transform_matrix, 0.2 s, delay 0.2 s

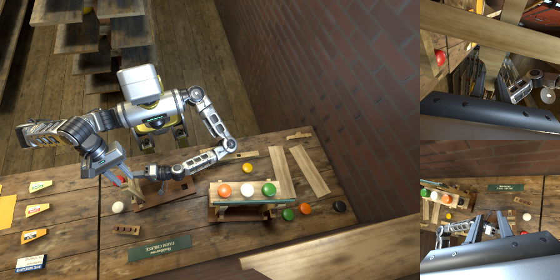R 423 -138 468, 44 20 -87, 16 -98 -15, 31. L 321 -173 207, -28 -96 0, 0 0 100, 21. Base. Camera 673 37 1119, -40 18 -90, 35 94 4
right matrix: 0.884 0.156 0.440 0.423 0.072 -0.977 0.202 -0.138 0.461 -0.147 -0.875 0.468; gripper: 0.031
left matrix: 0.961 0.001 -0.275 0.321 -0.275 -0.002 -0.961 -0.173 -0.002 1.000 -0.001 0.207; gripper: 0.021
base: 0.000 0.000 0.000

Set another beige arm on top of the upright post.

left matrix: 0.962 0.000 -0.275 0.331 -0.275 -0.001 -0.962 -0.174 0.000 1.000 -0.001 0.207; gripper: 0.000
